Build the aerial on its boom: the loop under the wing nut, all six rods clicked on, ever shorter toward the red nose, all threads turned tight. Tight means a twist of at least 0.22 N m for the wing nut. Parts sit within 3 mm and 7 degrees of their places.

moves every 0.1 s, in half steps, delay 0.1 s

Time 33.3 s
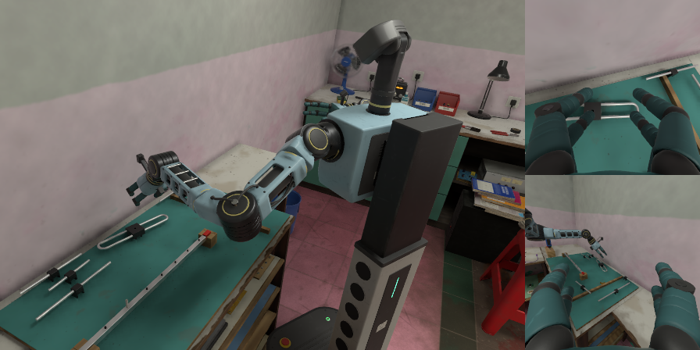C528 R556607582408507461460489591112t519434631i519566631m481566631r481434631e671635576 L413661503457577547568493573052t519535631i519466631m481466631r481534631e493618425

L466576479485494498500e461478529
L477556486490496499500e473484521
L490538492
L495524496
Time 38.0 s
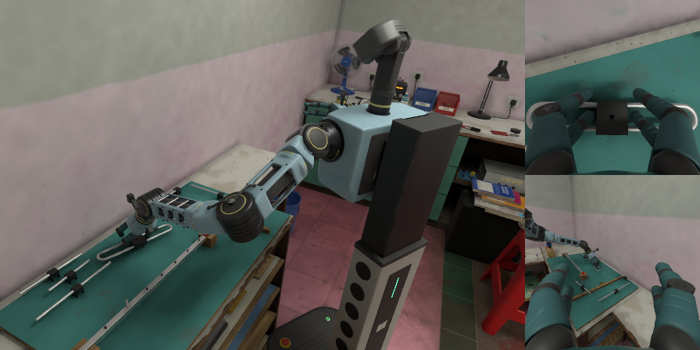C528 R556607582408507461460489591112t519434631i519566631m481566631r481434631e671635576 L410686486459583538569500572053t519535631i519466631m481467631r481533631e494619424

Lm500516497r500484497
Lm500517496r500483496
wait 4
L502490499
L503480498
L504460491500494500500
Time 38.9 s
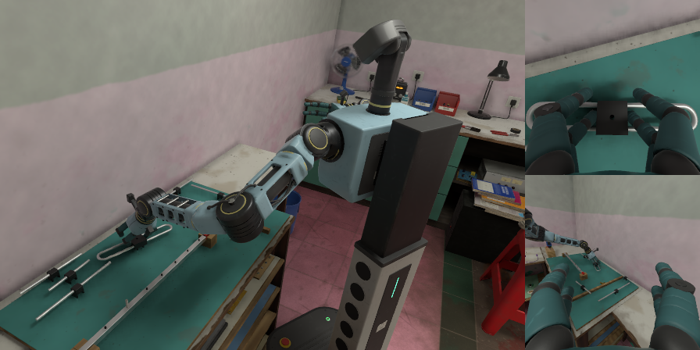C528 R556607582408507461460489591112t519434631i519566631m481566631r481434631e671635576 L410685486459583538569500572053t519535631i519466631m481472631r481527632e494619424

L506446480500486500500
L511442460500470500500
L513446438500454500500e552526477
L517456417500440500500e563536480
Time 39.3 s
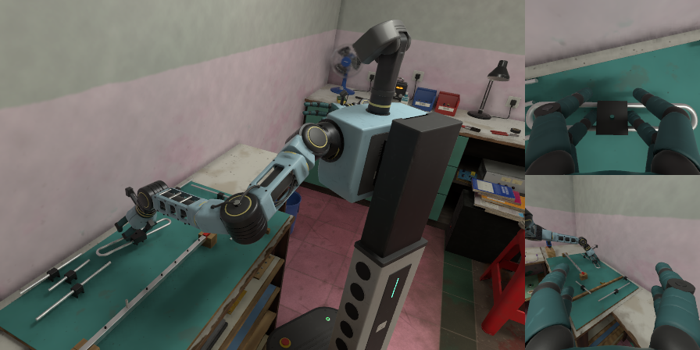C528 R556607582408507461460489591112t519434631i519566631m481566631r481434631e671635575 L410678482457583535563500578053t519535631i519466631m481472631r481527632e497618421

L519464404500430500500
L520474399500426500500
L520478396500426500500
L520482396500426500500
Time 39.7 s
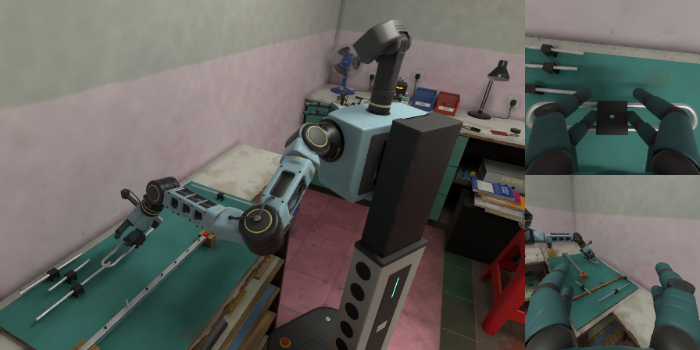C528 R556607582408507461460489591112t519434631i519566631m481566631r481434631e671634575 L413671467447583517529500596053t519535631i519465631m481472631r481527632e508623418

L523484397498424501500
L523484397498424501500
L523486397497424499500
L523484397497424499500
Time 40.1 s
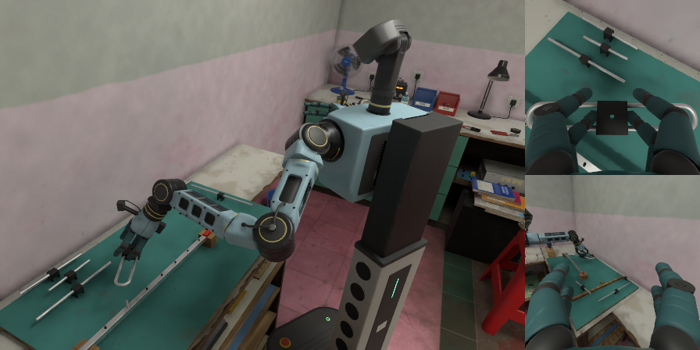C528 R556607582408507461460489591112t519434631i519566631m481566631r481434631e671634575 L417668448445583492485499599053t519535631i519465631m481472631r481527632e515627417

L524486398499424498500
L524486398500424500500e498500501
L525486400500426500500
L526486402497428499500
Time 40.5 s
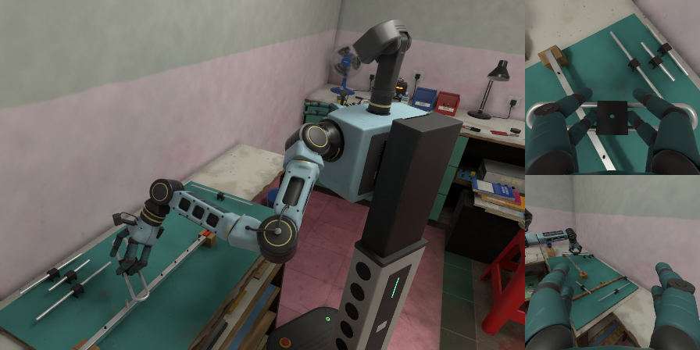C528 R556607582408507461460489591112t519434631i519566631m481566631r481434631e671634575 L421666430454583469443499582053t519535631i519465631m481472631r481527632e516628417

L525488407497432499500
L519494425497444499500
L514500447497458499500
L509506469499476498500
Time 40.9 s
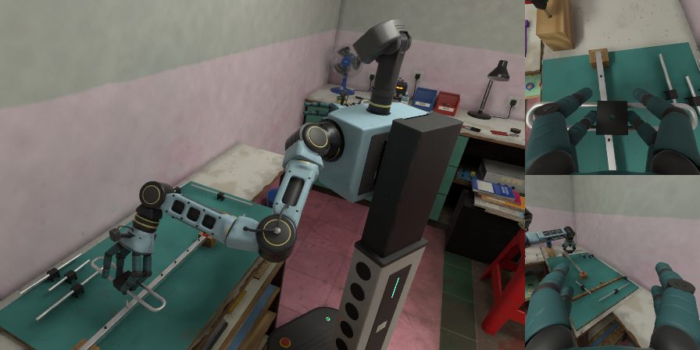C528 R556607582408507461460489591112t519434631i519566631m481566631r481434631e671634575 L425664413470583453416499554053t519535631i519465631m481472631r481527632e515628418

L505510485500488500500
L504510495
hold
L503504501
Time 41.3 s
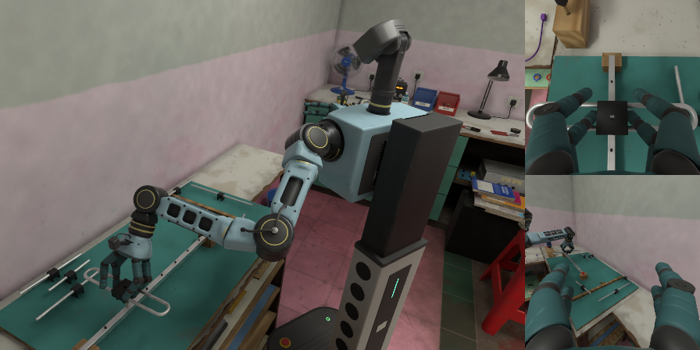C528 R556607582408507461460489591112t519434631i519566631m481566631r481434631e671634575 L426665409475583450410500544053t519535631i519465631m481472631r481527632e514628418

hold
hold
hold
L502500499
L502502499
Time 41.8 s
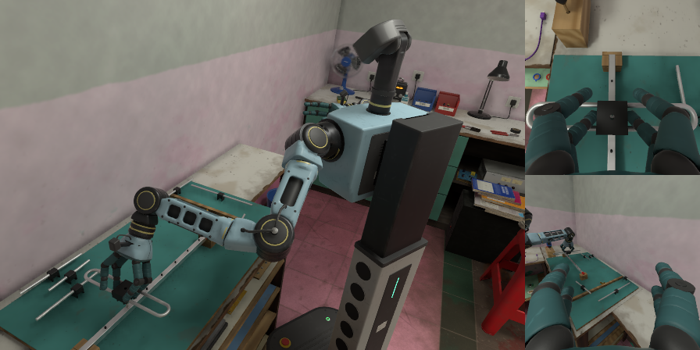C528 R556607582408507461460489591112t519434631i519566631m481566631r481434631e671634575 L426666409475583450410500544053t519535631i519465631m481472631r481527632e514628419

L502510499501500497500
L502516499
L502524499
L502528499e502498496
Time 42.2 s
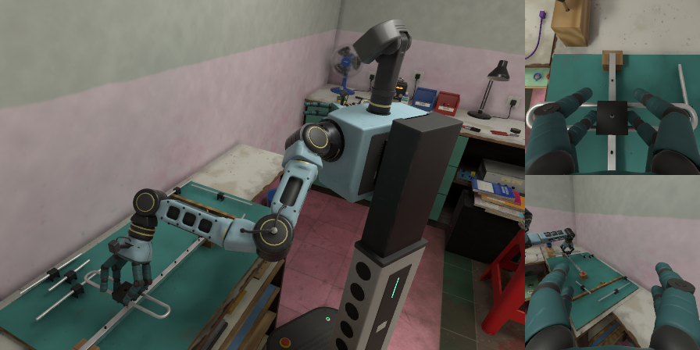C528 R556607582408507461460489591112t519434631i519566631m481566631r481434631e671634575 L426668409476583450410501544053t519535631i519465631m481472631r481527632e513628419

L503532498e501494494
L502530499e500490493
L503526501e500494496
L503520501
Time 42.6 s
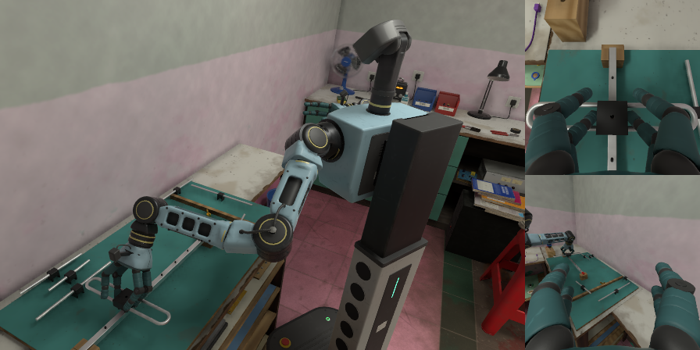C528 R556607582408507461460489591112t519434631i519566631m481566631r481434631e671634576 L426673409477583450410501544053t519535631i519465631m481472631r481527632e514628418

L503514501
L502508499
hold
hold
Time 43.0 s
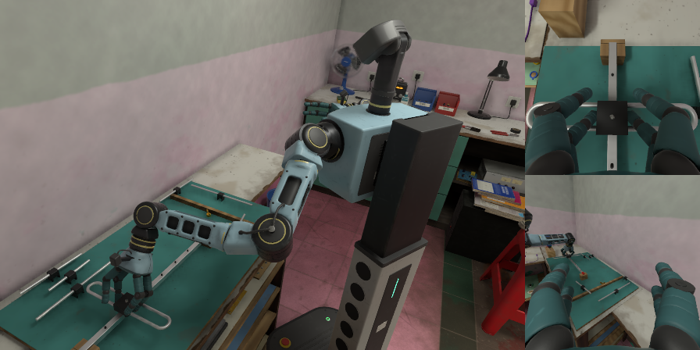C528 R556607582408507461460489591112t519434631i519566631m481566631r481434631e671635576 L426677409476583450410501544053t519535631i519465631m481472631r481527632e514628418

hold
Lm500508498r500492498
Lm500499500r500499500
Lt500502500i500498500m500498500r500502500
Lt500504500i500496500m500496500r500504500
Lt500502500i500498500
hold
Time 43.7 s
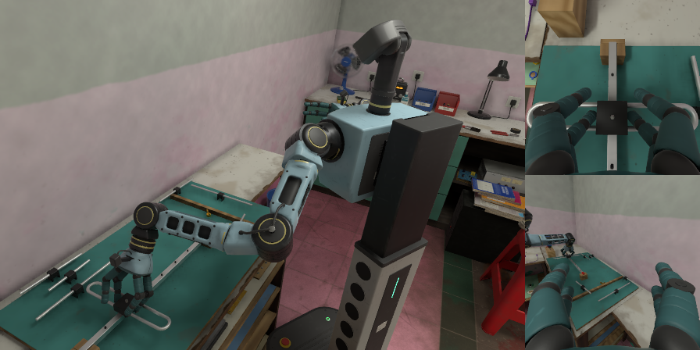C528 R556607582408507461460489591112t519434631i519566631m481566631r481434631e671635576 L426677409476583450410501544057t519537631i519464631m481469631r481530632e514628418

Lt500499500m500494500r500507500
Lm500495500
L503492501r500505500
L503482501
L503472501
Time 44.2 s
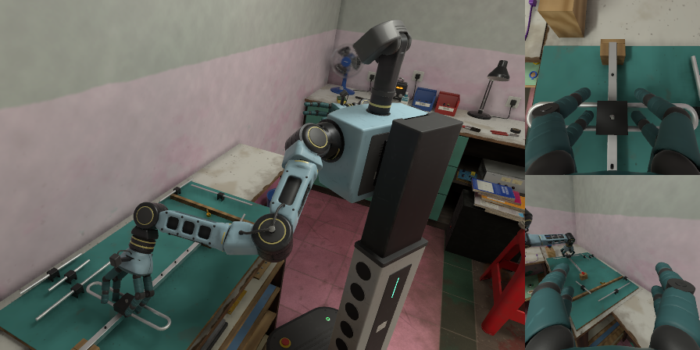C528 R556607582408507461460489591112t519434631i519566631m481566631r481434631e671635576 L426677409476583450410501544057t519537631i519463631m481464631r481536632e514628418

L502466499
L502472499
L500482500
hold
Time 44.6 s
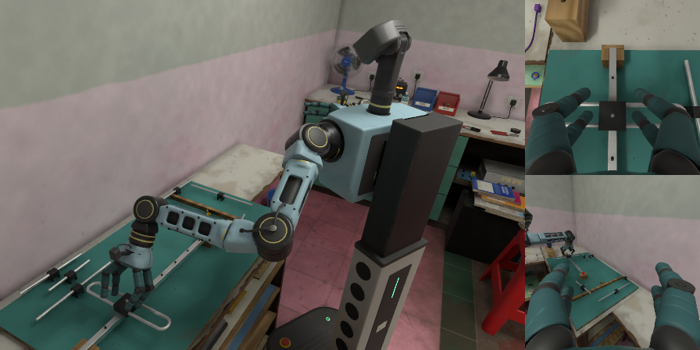C528 R556607582408507461460489591112t519434631i519566631m481566631r481434631e671635576 L426672409476583450410501544057t519537631i519463631m481464631r481537632e514627417

hold
hold
L503490501t500494500i500506500m500506499r500494499
L505482504500502500500t500488500i500512500m500512499r500488499
